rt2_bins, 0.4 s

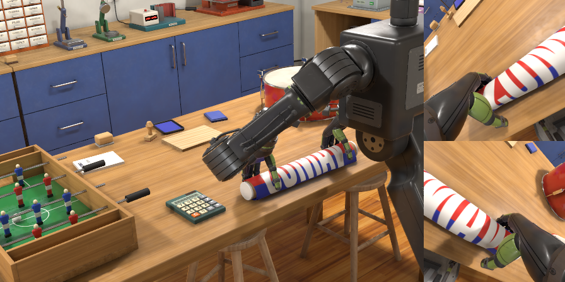R 346 -150 32, -32 1 -95, 95 -4 -32, 88, tips 15 -2 124, 22 103 124, 4 99 125, -13 96 122, -28 96 106. L 356 154 32, -32 3 -95, -95 3 32, 89, tips 15 2 125, 21 -104 123, 4 -99 125, -13 -96 121, -28 -97 106. Base. Camera -843 1207 851, 75 -54 -39, -60 -79 -6

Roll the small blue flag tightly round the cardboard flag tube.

0 126 128 128 126 86 128 32 128 128 128 127 123 129 128 124 128 128 128 128 128 128 128 124 128 129 126 85 128 33 128 128 128 128 134 129 128 131 128 128 128 128 128 128 128 128 128 128
